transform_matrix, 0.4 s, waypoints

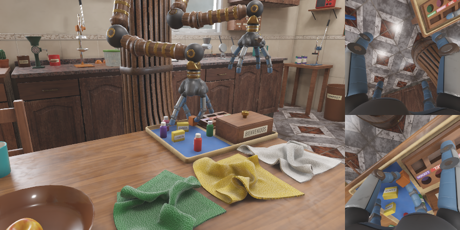R 515 -289 50, 1 0 -100, 99 -12 1, 25, tips 0 -22 178, 128 0 172, 0 23 178, -122 0 174. L 581 93 243, 0 0 -100, 0 -100 0, 195, tips 0 110 179, 110 0 179, 0 -110 179, -110 0 179. Base. Camera 1151 -1104 389, -65 70 -30, 73 68 0
right matrix: 0.118 0.993 0.007 0.515 0.993 -0.118 -0.004 -0.289 -0.004 0.007 -1.000 0.050; gripper: 0.025; thumb: 0.000 -0.022 0.178; index: 0.128 0.000 0.172; middle: 0.000 0.023 0.178; ring: -0.122 0.000 0.174
left matrix: 1.000 0.000 -0.002 0.581 0.000 -1.000 0.003 0.093 -0.002 -0.003 -1.000 0.243; gripper: 0.195; thumb: 0.000 0.110 0.179; index: 0.110 0.000 0.179; middle: 0.000 -0.110 0.179; ring: -0.110 0.000 0.179
base: 0.000 0.000 0.000

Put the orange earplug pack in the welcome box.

right matrix: 0.118 0.993 0.005 0.515 0.993 -0.118 -0.007 -0.289 -0.006 0.006 -1.000 0.079; gripper: 0.011; thumb: 0.000 -0.017 0.176; index: 0.129 0.000 0.171; middle: 0.000 0.015 0.175; ring: -0.116 0.000 0.176
left matrix: 1.000 0.000 0.000 0.581 0.000 -1.000 0.002 0.093 0.000 -0.002 -1.000 0.243
